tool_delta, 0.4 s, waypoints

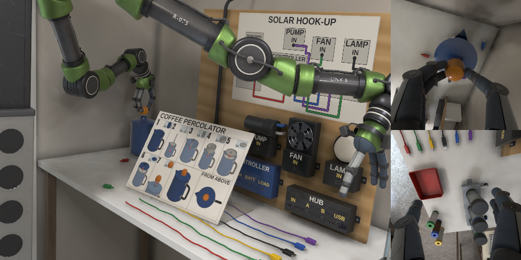R 412 323 990, -2 100 2, 79 0 62, 126, tips 0 -75 146, 12 74 147, -12 74 147. L -202 349 1959, 0 100 0, 63 0 78, 30, tips 0 23 145, 12 -24 147, -12 -24 147. Base. Camera 1382, 2 22 98, 100 -7 0

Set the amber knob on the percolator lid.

R500500500500500500500t500500500i500500500m500500500 L498500522500500500486t500489497i500511497m500512497 B500500500
